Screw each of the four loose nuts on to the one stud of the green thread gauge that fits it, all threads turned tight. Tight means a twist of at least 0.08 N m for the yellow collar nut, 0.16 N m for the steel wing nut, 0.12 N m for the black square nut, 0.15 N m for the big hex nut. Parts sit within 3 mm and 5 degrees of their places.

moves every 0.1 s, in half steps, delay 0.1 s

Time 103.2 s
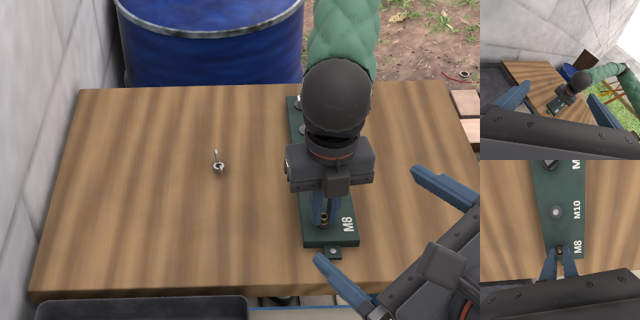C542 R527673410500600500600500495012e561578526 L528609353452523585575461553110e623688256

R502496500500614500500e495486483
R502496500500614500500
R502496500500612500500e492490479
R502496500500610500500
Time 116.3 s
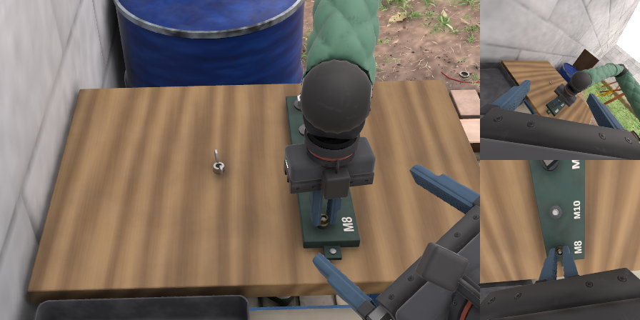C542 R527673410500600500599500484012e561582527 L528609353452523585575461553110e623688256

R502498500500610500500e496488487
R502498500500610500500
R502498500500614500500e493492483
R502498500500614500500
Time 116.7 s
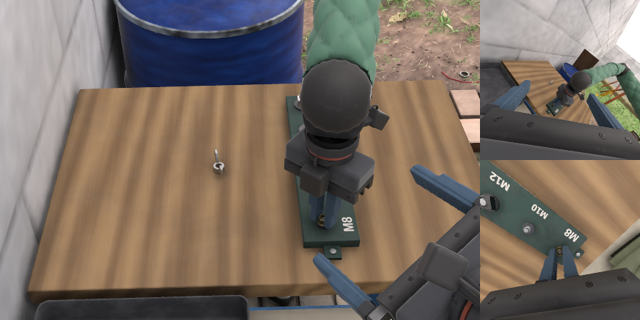C542 R527673410500600500563500422012e561579526 L528609353452523585575461553110e623688256

R502498500500610500500e493492483
R502498500500610500500
R502498500500612500500e495488485
R502498500500610502500
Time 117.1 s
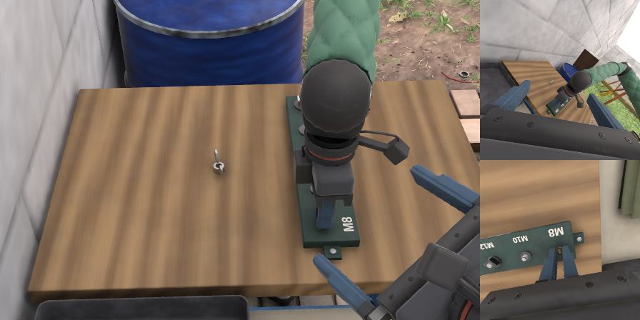C542 R527673410500600499475500403012e561576525 L528609353452523585575461553110e623688256

R502498500500612502500e495486481
R502498500500608500500
R502498500500594500500e493490483
R502498500500572500511
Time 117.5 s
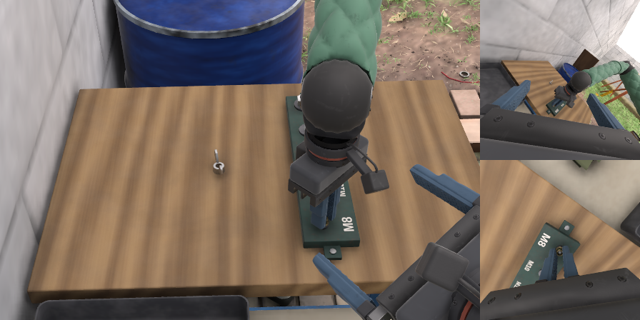C542 R527673410500600500421500439012e562573523 L528609353452523585575461553110e623688256

R502496500500540500500
R502496500500514500500
hold
R504496499500492500500
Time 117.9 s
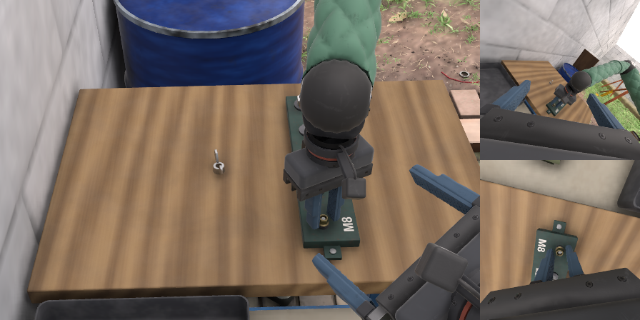C542 R527673410500600500411500455023e562572523 L528609353452523585575461553110e623688256

R504496497500454500500
R502498498500412500500e491516495
R500498500500392500500
R502498500500390500500e492520499
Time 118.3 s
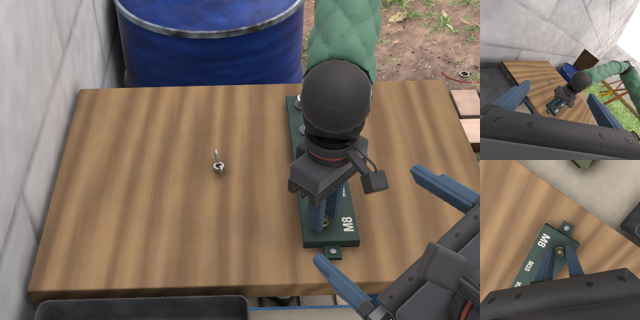C542 R527673410500600500448500415023e561574524 L528609353452523585575461553110e623688256

R502498500500390500500
R502496500500388502500e491520497
R502498500500388500500
R504498499500388500500e491518495
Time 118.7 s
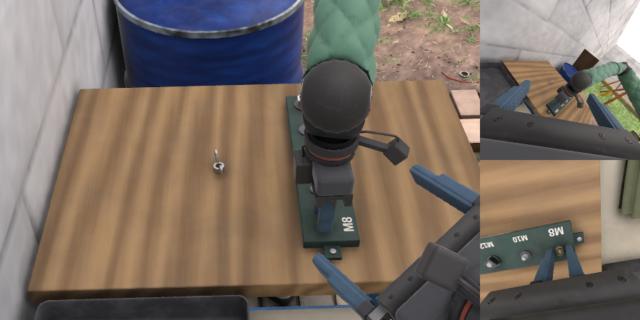C542 R527673410500600500528500404023e561578525 L528609353452523585575461553110e623688256

R504498499500390500500
R502496500500388500500e491518494
R502498500500386500500
R502496500500390500500e490518492
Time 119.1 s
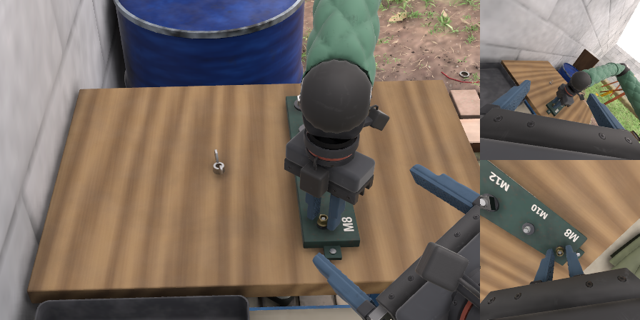C542 R527673410500600500590499456023e561581527 L528609353452523585575461553110e623688256

R502498500500390500500e493510495
R502496498500390502500
R502496500500390502500e490520492
R502496500500388500500e490518492
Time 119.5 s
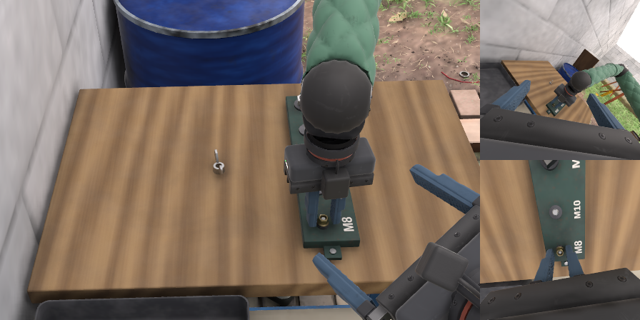C542 R527673410500600500589500545023e560583527 L528609353452523585575461553110e623688256

R502498500500388500500
R504498499500388500500e493514493
R504498499500388500500
R502496500500390500500e493512493
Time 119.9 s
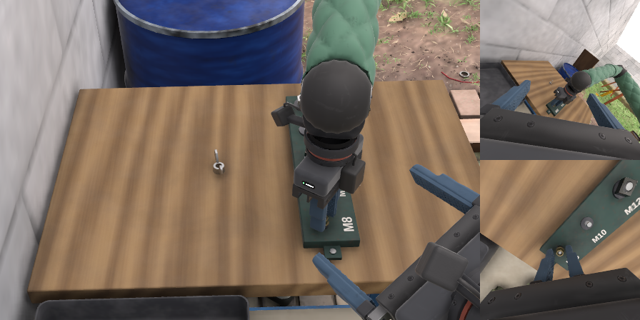C542 R527673410500600500536500593023e560586528 L528609353452523585575461553110e623688256

R502498500500390500500
R502496498500390500500e493510495
R502498500500390500500
R502496500500392502500e493514493
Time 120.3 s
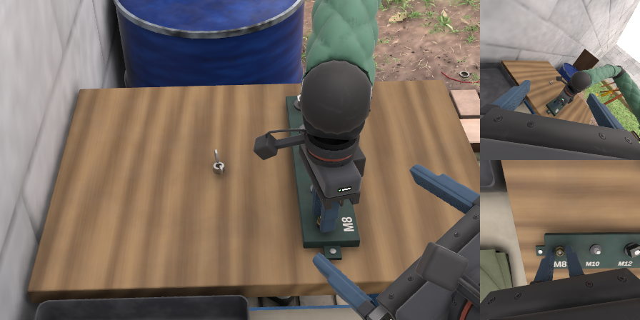C542 R527673410500600500456500590023e560588528 L528609353452523585575461553110e623688256

R502498500500406500500
R502496500500428500500e492510491
R502498500500460500500
hold
